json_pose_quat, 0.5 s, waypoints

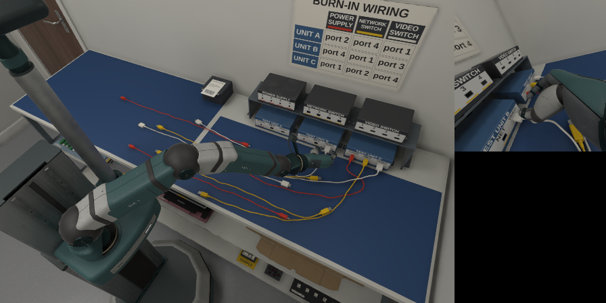R 561 672 950, -1 90 -44, 100 1 -1, 14, tips 14 26 124, 16 67 126, 7 43 70. Base. Camera 638 -45 1819, -37 50 -78, 86 50 -10
{"arm": {"position": [0.561, 0.672, 0.950], "rotation": [0.378, -0.598, -0.603, -0.369], "gripper": 0.014, "thumb": [0.014, 0.026, 0.124], "index": [0.016, 0.067, 0.126], "middle": [0.007, 0.043, 0.070]}, "base": [0.000, 0.000, 0.000]}

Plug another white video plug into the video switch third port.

{"arm": {"position": [0.560, 0.670, 0.953], "rotation": [0.378, -0.599, -0.603, -0.368], "thumb": [0.015, 0.026, 0.125], "index": [0.016, 0.067, 0.125], "middle": [0.006, 0.044, 0.074]}, "base": [0.000, 0.000, 0.001]}
